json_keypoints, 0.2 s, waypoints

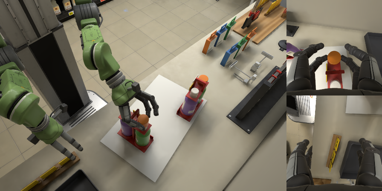R 452 -256 136, 5 7 -100, 99 13 6, 126, tips 18 -74 147, 18 74 147, -18 74 147, -18 -74 147. L 643 -28 218, 76 0 -65, 1 -100 1, 53, tips 18 34 146, 18 -35 146, -18 -23 146, -18 24 146. Base. Camera 831 -274 806, -36 44 -82, 76 65 2
{"right": {"points": [446.4, -264.4, 256.0, 380.0, -265.8, 132.2, 524.5, -246.4, 140.6], "thumb": [18.4, -73.8, 146.7], "index": [18.4, 73.7, 146.7], "middle": [-18.4, 73.7, 146.7], "ring": [-18.4, -73.7, 146.7]}, "left": {"points": [551.8, -28.4, 295.5, 643.9, -64.4, 218.3, 643.1, 8.7, 217.8], "thumb": [18.2, 34.5, 146.5], "index": [18.4, -34.6, 146.5], "middle": [-18.4, -23.3, 145.7], "ring": [-18.4, 24.4, 146.1]}, "base": [0.0, 0.0, 0.000]}

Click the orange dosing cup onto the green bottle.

{"right": {"points": [446.3, -264.4, 256.1, 379.8, -265.8, 132.4, 524.3, -246.5, 140.7]}, "left": {"points": [551.2, -28.7, 284.9, 643.2, -64.7, 207.7, 642.5, 8.3, 207.3], "thumb": [18.2, 34.3, 146.1], "index": [18.4, -34.7, 146.5], "middle": [-18.4, -0.9, 137.1], "ring": [-18.4, 1.4, 137.2]}, "base": [0.1, 0.0, 0.000]}
